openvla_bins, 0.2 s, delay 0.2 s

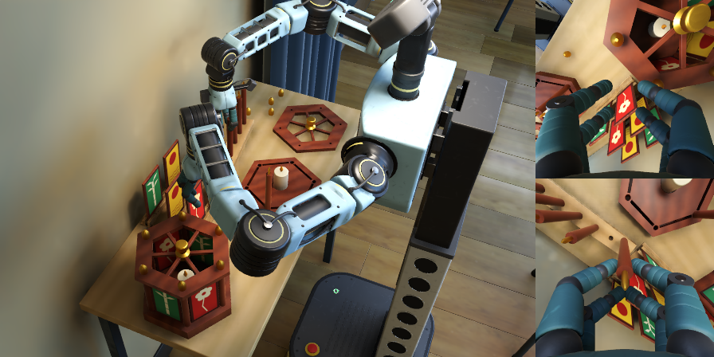R -119 -140 1607, -3 68 73, 35 69 -63, 10, tips 19 -13 130, 19 13 131, -19 6 128, -19 -6 128. L -143 36 1388, -2 68 73, -93 25 -26, 27, tips 18 22 131, 19 -22 131, -19 -22 131, -19 22 131. Base. Camera 1285, 2 -68 -73

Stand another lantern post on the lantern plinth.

135 145 129 128 128 128 0 128 128 128 128 128 128 128 128 128 128 128 128 128 128 128 128 128 128 64 128 128 128 128 128 128 128 128 128 128 128 128 128 128 128
